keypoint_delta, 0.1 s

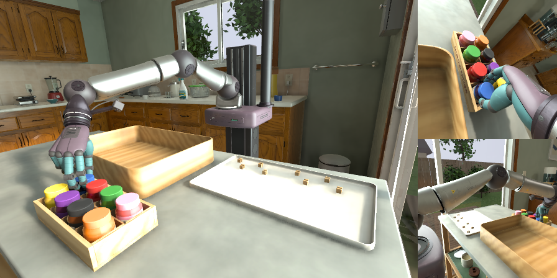R -324 229 486, 0 100 0, 17 0 -99, 41, tips 15 20 124, 24 75 126, 6 76 125, -10 43 56, -22 42 51. Base. Camera 298, -1 27 96, 100 5 0

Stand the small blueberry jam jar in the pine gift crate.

R500488500497501513502501486t500494500i500505499m500505500r500499502l500500500 B500500500
